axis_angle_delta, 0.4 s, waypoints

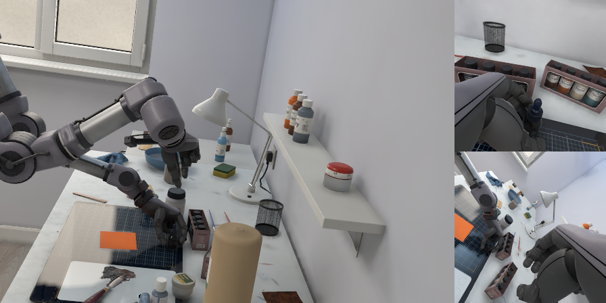R 638 -140 314, 29 16 -95, 11 97 20, 26, tips 15 27 125, 22 67 125, 5 68 125, -11 40 66, -27 37 59. L 655 112 28, 27 -64 -72, -90 -43 4, 39, tips 14 -20 124, 23 -72 125, 5 -75 125, -12 -41 60, -28 -39 54. Base. Camera 585 -1392 767, 12 95 -29, 99 -8 15

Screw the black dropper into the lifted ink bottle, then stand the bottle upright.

right position: 0.0 0.0 0.0; gripper: 2.6; thumb: 0.0 0.0 0.0; index: 0.0 0.1 0.0; middle: 0.0 0.0 0.0; ring: 0.0 0.0 0.0; little: 0.0 0.0 0.0
left position: -0.2 0.4 0.4; gripper: 4.3; thumb: 0.1 0.2 0.0; index: 0.0 -0.3 0.0; middle: 0.0 -0.1 0.0; ring: 0.0 0.0 0.5; little: 0.0 0.1 0.4
base: 0.0 0.0 0.0
